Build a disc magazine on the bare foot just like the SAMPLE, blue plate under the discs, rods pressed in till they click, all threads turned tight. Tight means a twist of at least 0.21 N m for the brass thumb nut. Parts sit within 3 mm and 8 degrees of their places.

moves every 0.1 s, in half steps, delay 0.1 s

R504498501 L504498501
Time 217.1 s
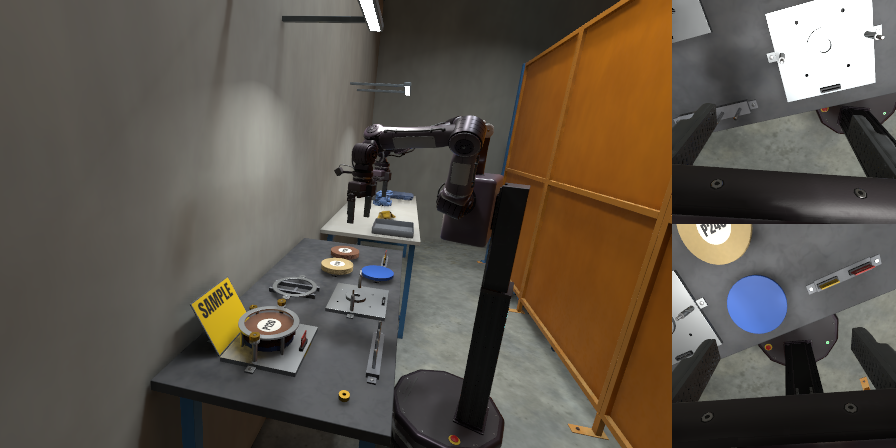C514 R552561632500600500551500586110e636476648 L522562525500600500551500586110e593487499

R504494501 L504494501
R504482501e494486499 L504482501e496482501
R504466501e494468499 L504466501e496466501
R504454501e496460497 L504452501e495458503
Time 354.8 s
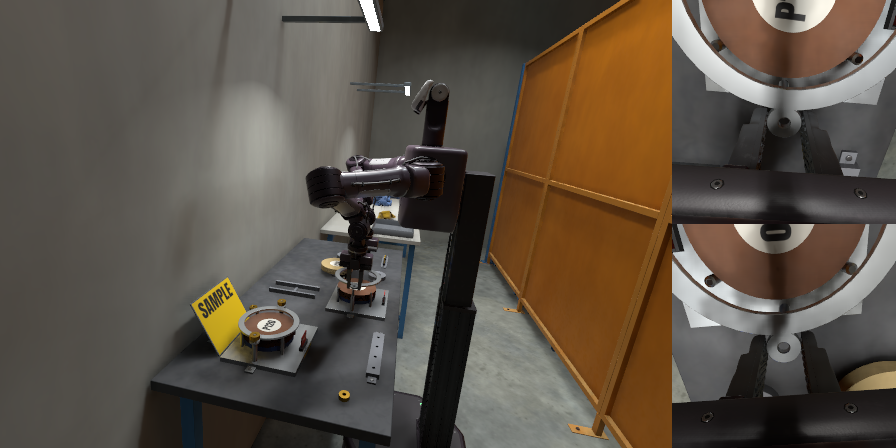C514 R534624573500600500402500521027e526527640 L523624524500600500598500479028e494526463

R502514500 L502514500
R504514499 L504514499
R502516500 L504516499
R502518500 L502518500
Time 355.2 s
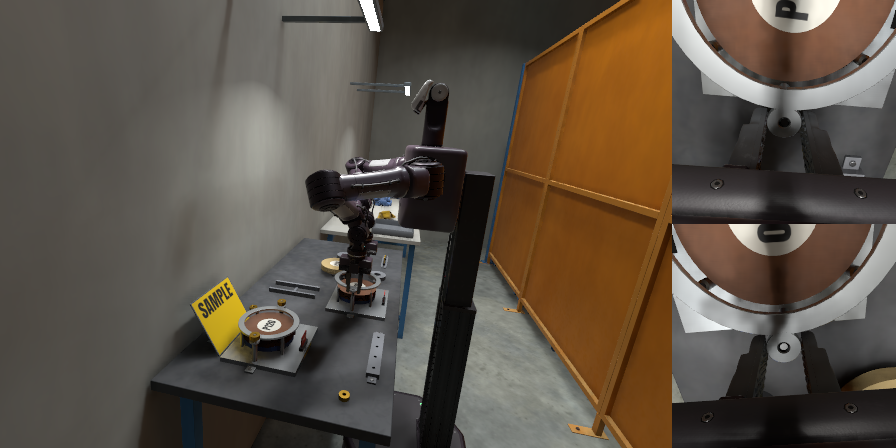C514 R534628573500600500402500521027e526530640 L523628523500600500598500479028e495528463

R502518502 L502518500
R502514502 L502514502
hold
L502500500
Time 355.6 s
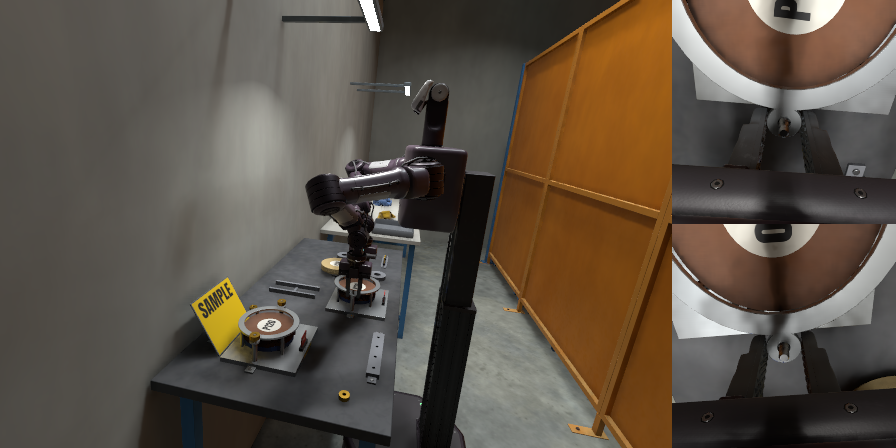C514 R534632573500600500402500521027e527532640 L523632523500600500598500479028e495531463

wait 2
R502502500500500500518 L502500500500500500518
R502498498 L502496498
R502480498 L500478498
R503460503 L496456499
R505448523 L475448497500496502500
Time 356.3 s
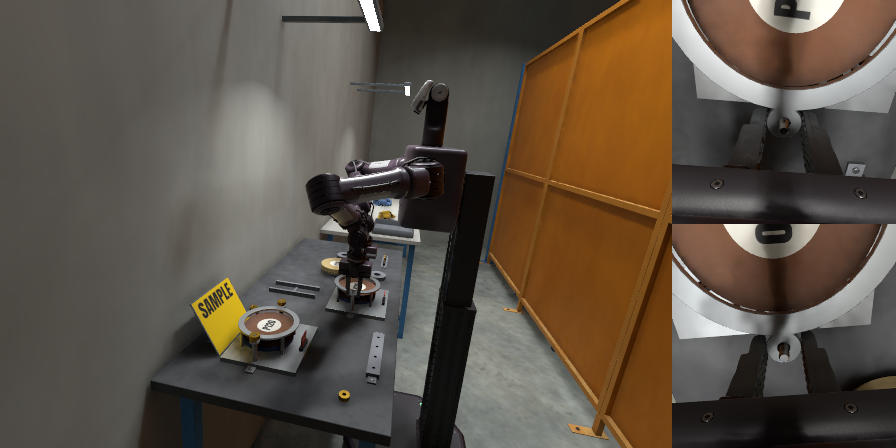C514 R533631573500600500402500521027e526531640 L523630523500600500598500479028e495530462

R506446548 L446450497500492500500e507454478
R508462574 L420470499498486500500
R508482594e587468588 L403490499498482500500
R508492601e602474584 L399498495500482500500
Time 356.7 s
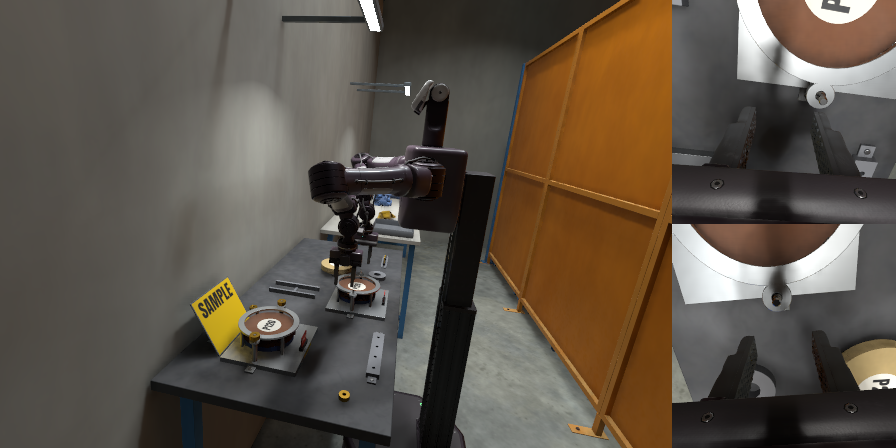C514 R534620583500600500402500521045e535524651 L511621522500600500599500485046e496522458

R508492601e614478573 L396500494500482500500
R512492600 L398500494500480500500
R511492598 L398498494500480502500
R509492598 L398496494500482502500
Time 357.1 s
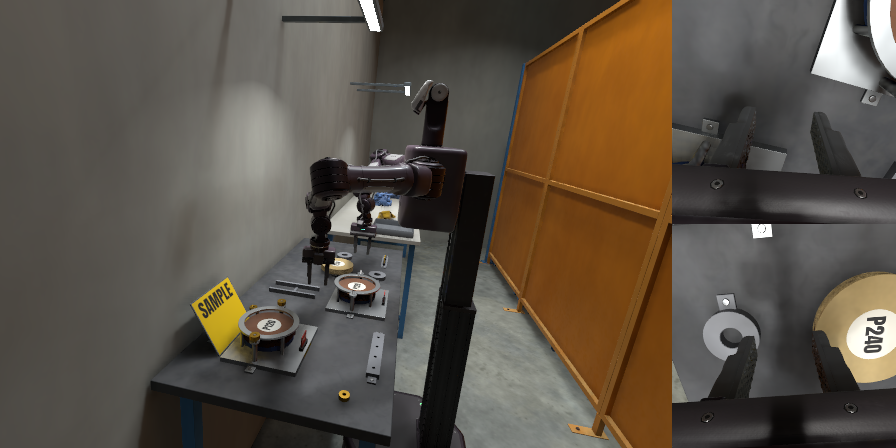C514 R536618606500600500402500521045e560519668 L488621521501600499600499500046e497520456

R510492600 L398498494500482502500
R509492596 L396500494500482502500e483498534
R508494584 L396500494500482500500e482498547
R505502562 L396498494500486500500
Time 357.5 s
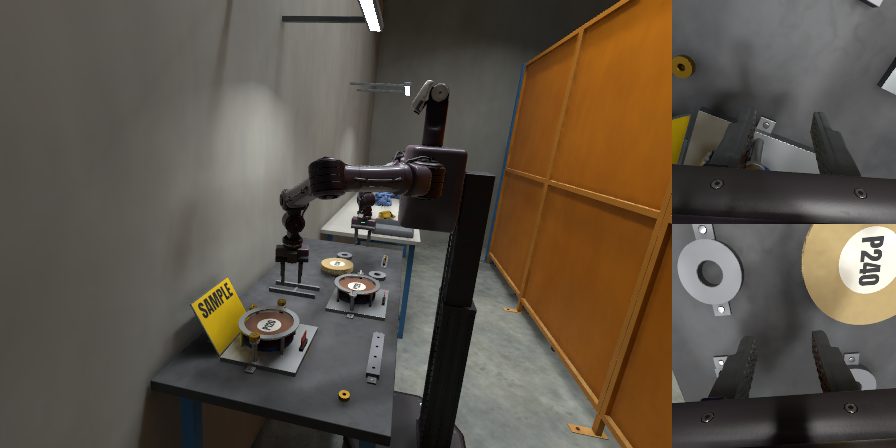C514 R537617628500600499402500521045e588520674 L464621520500600500599500514046e495520461

R504510536 L400502493500490502500
R503508514 L410512493500494502500
R502502502 L428526491
L456540493
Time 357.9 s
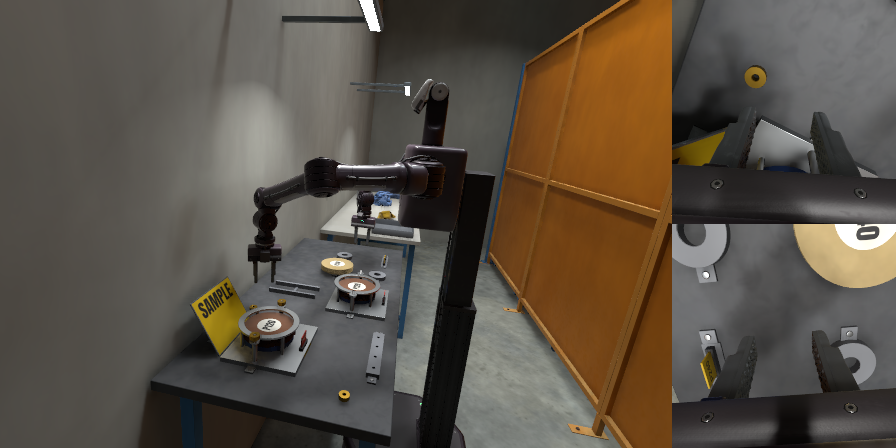C514 R538618637500600500402500521045e596521673 L442622519501600500598499522046e491522473

L479550496
L493556497
L501556496
L503550497
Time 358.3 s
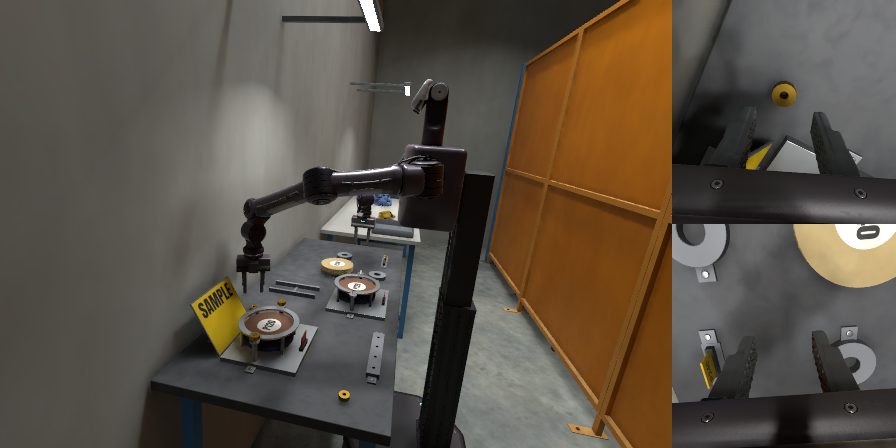C514 R538618637500600500402500521045e596521673 L435633519501600500598499522046e491529482

L502540498
L502522498
hold
L503498497
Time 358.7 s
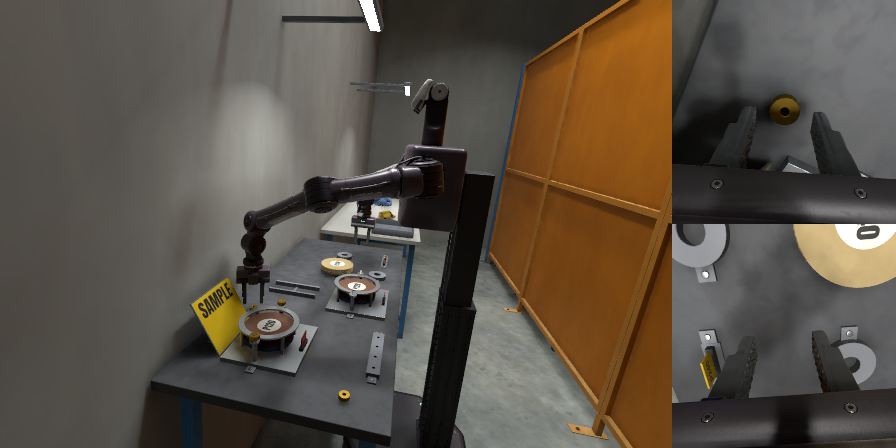C514 R538618637500600500402500521045e596521673 L435642519501600500598500522046e491535486

hold
hold
hold
R501498496 L503498495
hold
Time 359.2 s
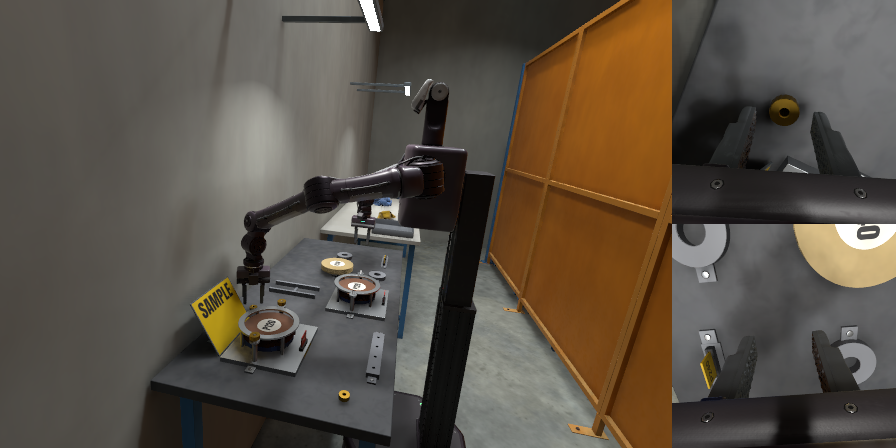C514 R538618637500600500402500521045e596521673 L435642519500600500598500522046e491535486

hold
hold
R502498498 L505512497
L505524497
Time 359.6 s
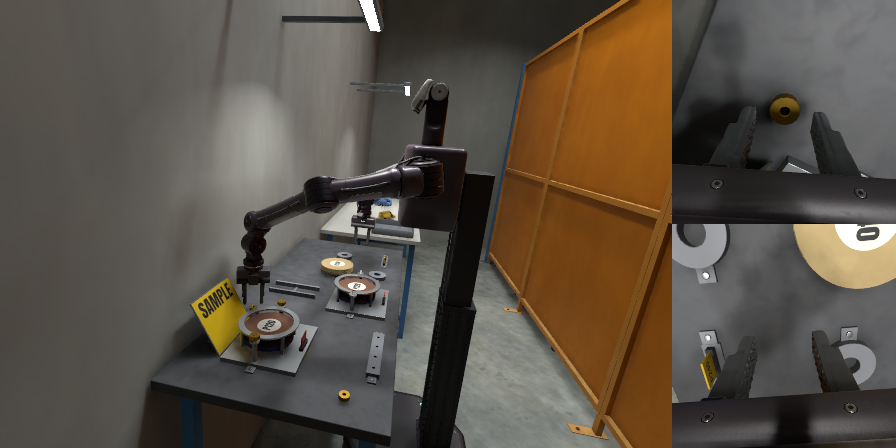C514 R538618637500600500402500521045e596521673 L435642518500600500597500522046e491535485

L504526499
L504522499
L503512497
hold
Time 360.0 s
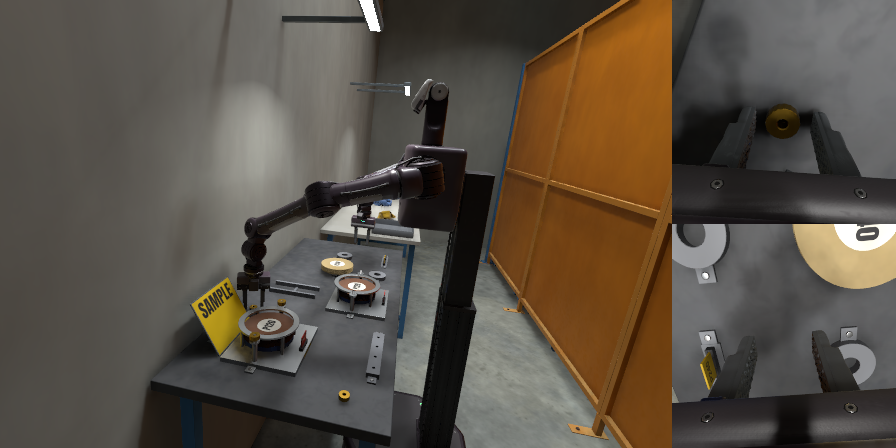C514 R538618637500600500402500521045e596521673 L435648519500600500598500522046e492539488

hold
L503498497500500500460
L503498497500500500460
L503498497500500500460
L503498497500500502460
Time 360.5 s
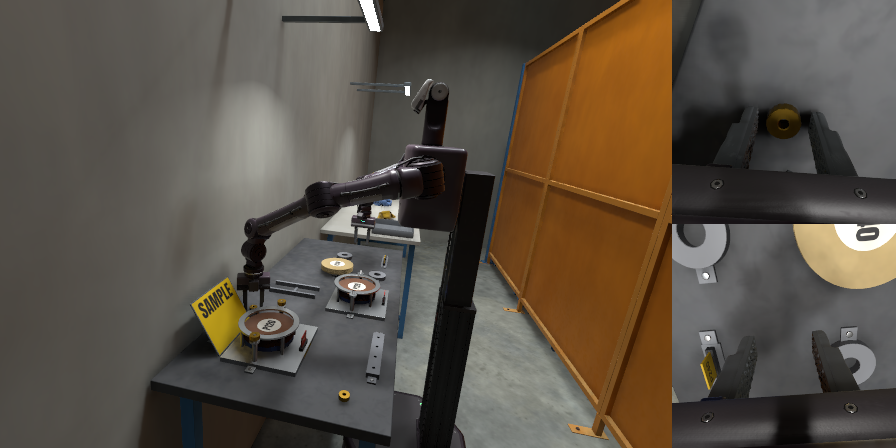C514 R538618637500600500402500521045e596521673 L435648518500600500598500522035e492539489

L504498499500500502472
L503498497
hold
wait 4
L503474497
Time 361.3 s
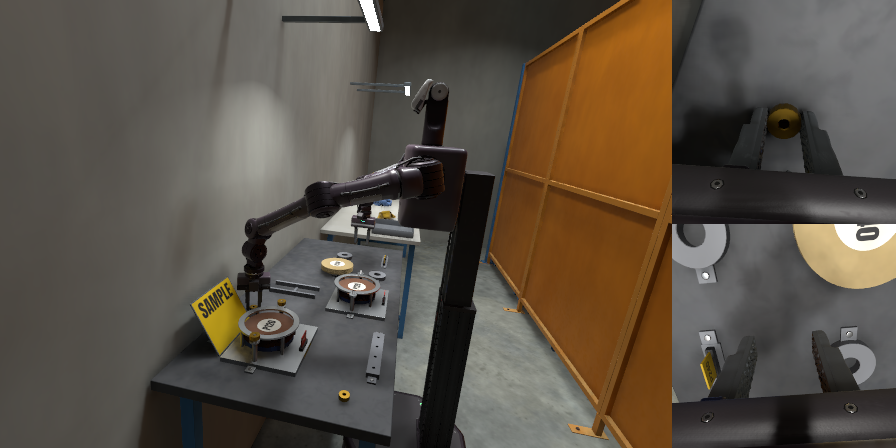C514 R538618637500600500402500521045e596521673 L435648519500600500598501522027e492539488

L503450497e488464484
L502428498
L506416499
L511410502
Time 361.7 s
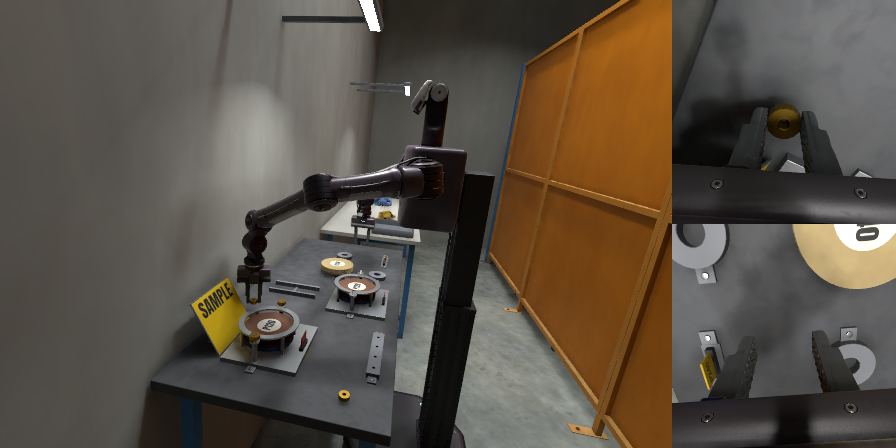C514 R538618637500600500402500521045e596521673 L435638518499600500598501522027e491532483

L520416506500500498500
L548438522
L576464539
Re493498504 L590482546500502500500e503488485
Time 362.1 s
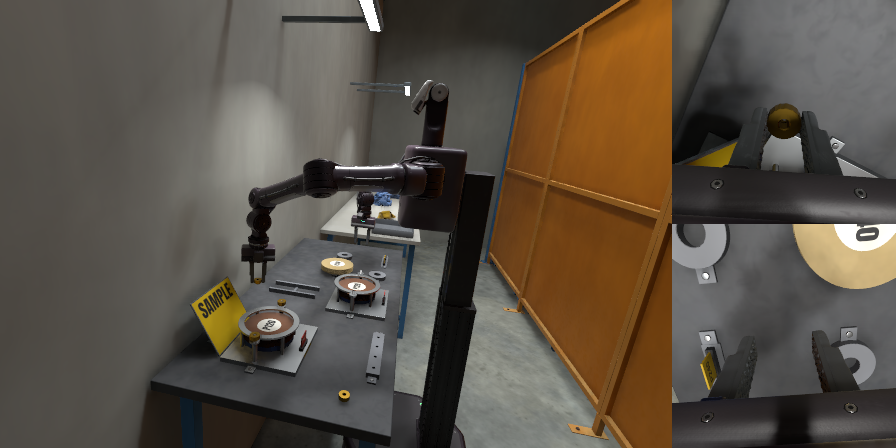C514 R538618637500600500402500521045e596521673 L441621521500600500597500522027e491522475

L597494549e499492496
L599500550500504498500e501504504
Re494500501 L597500550e498510511
L595498551502502500500e497508515
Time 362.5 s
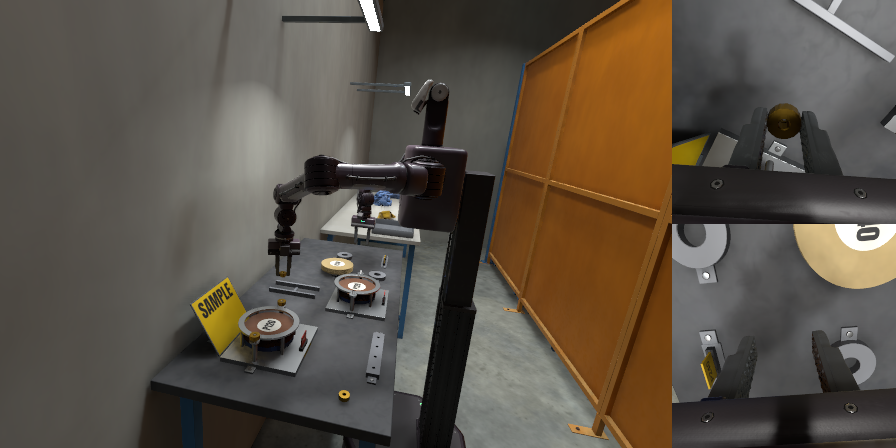C514 R538618637500600500402500521045e596522673 L461619533500600499598501520027e491520472

L597498550502502500500
L600502548500504500500
L597498551500504500500
L597498552e494500557
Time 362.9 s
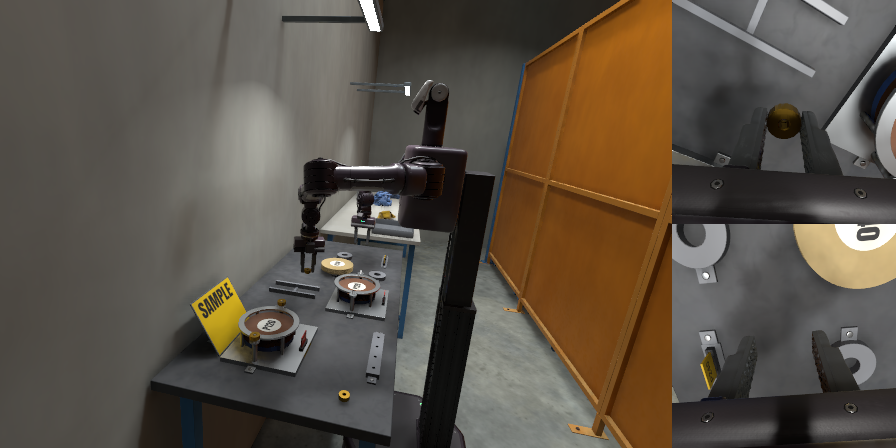C514 R538618637500600500402500521045e596521673 L483619544499600500598501518027e491522477

L597498551500502498500e495486569
Re496500501 L597498549500504500500e498496568
L597498551e502498575
Re494494501 L597498551502502500500e508490584
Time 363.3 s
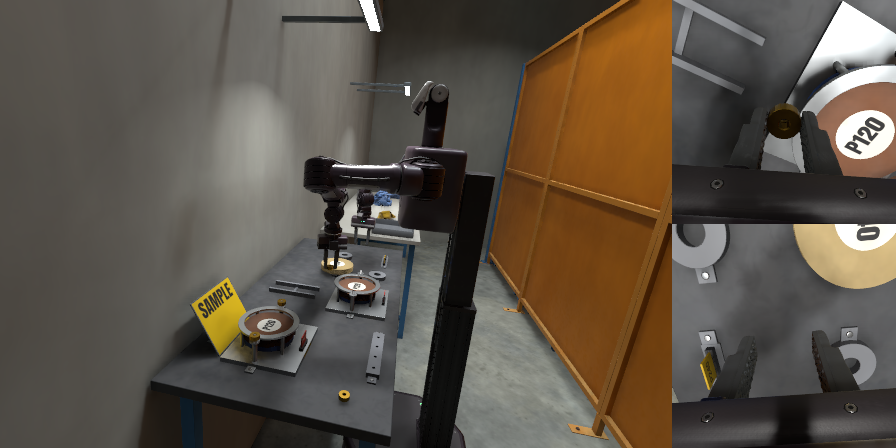C514 R538618637500600500402500521045e596521673 L504619556499600499599501516027e490522490

L596500547500504498500e514502585
L594500547e520510584
Re498500500 L585502543502502500500e524494583
L560510530e522490563
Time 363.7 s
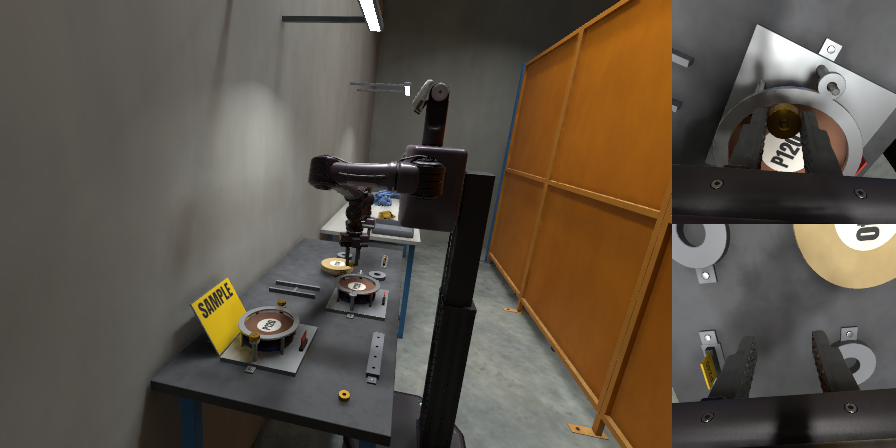C514 R538618637500600500402500521045e595520673 L525619568500600499599500514027e493522509

L534520513
L513512503
L502504498
hold
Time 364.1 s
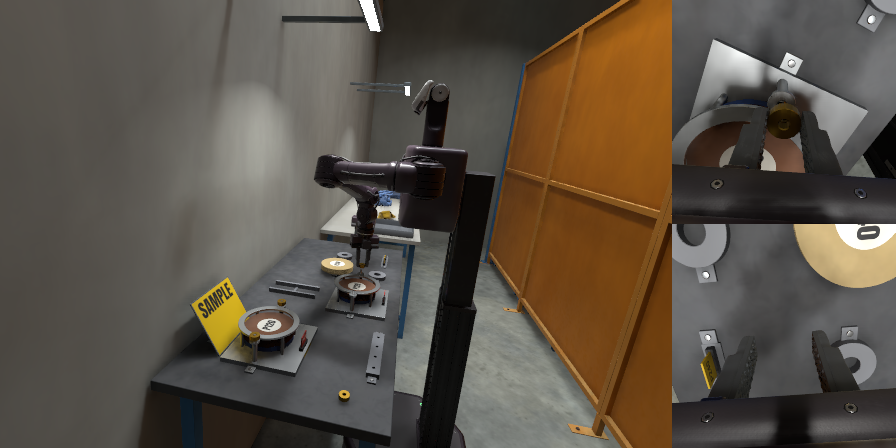C514 R538618637500600500402500521045e595521673 L534622573500600500599500514027e496522518

hold
hold
hold
L502498500
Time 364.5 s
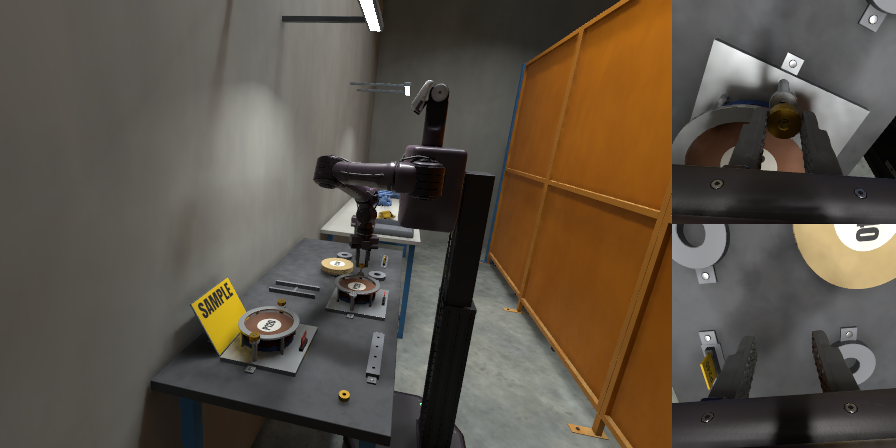C514 R538618637500600500402500521045e595521673 L534622573500600500599500514027e496522518

hold
hold
L501506496
L501512494
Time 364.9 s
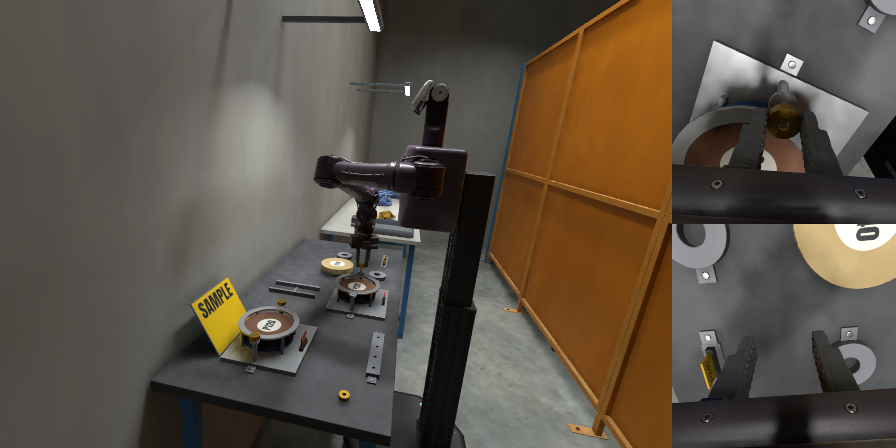C514 R538618637500600500402500521045e595521673 L534622573500600500599500514027e496522518

L501512496
L502512498
L502512498
L501512496
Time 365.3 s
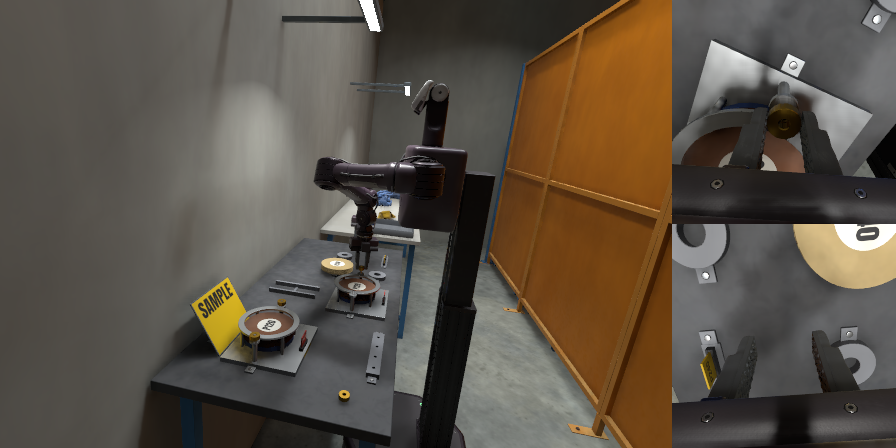C514 R538618637500600500402500521045e595521673 L534625573500600500599500514027e496524518

L502508498
L502502498
L502500498
hold
L502500498500500500519
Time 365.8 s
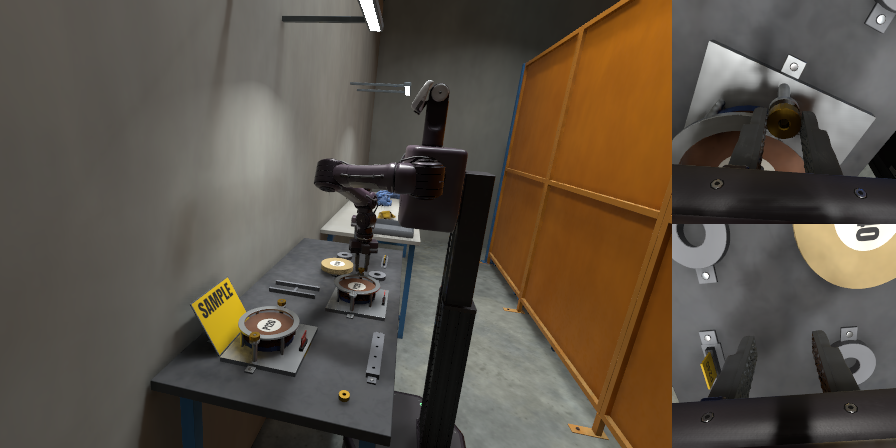C514 R538618637500600500402500521045e595521673 L534627573500600500599500514027e496525518

hold
hold
hold
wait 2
L501496496
